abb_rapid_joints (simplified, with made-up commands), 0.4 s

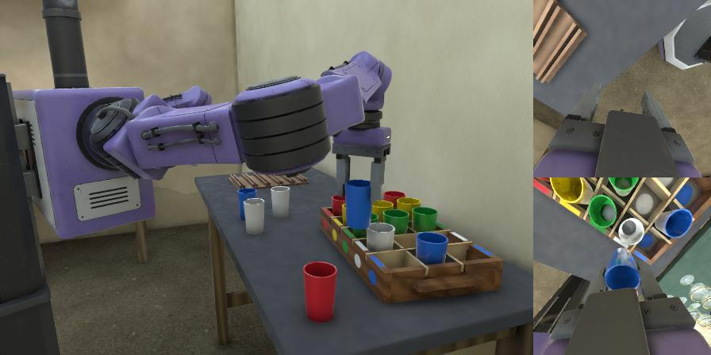R joints 136 82 55 111 -40 -120 53, 434 -401 180, 0 1 -100, 26 -96 -1, 54. L joints 68 62 122 99 -51 -130 6, 512 333 129, 0 0 -100, -96 -26 0, 74. Torso joints 692. Base. Camera -138 -830 384, 61 75 -24, 77 -63 -3
T_ROB_R: MoveAbsJ [135.7,82.1,54.7,110.7,-39.6,-119.9,52.9], v10, fine, tool0;
T_ROB_R: g_MoveTo 54.2;
T_ROB_L: MoveAbsJ [68.2,61.8,121.7,99.2,-51.3,-129.9,5.9], v10, fine, tool0;
T_ROB_L: g_MoveTo 74.3;
Set_torso [692.0];
Set_base [0.0,0.0,0.0];

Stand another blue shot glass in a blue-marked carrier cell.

T_ROB_R: MoveAbsJ [135.4,82.8,54.0,98.4,-41.6,-121.6,40.9], v200, fine, tool0;
T_ROB_R: g_MoveTo 50.9;
T_ROB_L: MoveAbsJ [68.2,61.9,121.7,99.2,-51.3,-129.9,5.8], v10, fine, tool0;
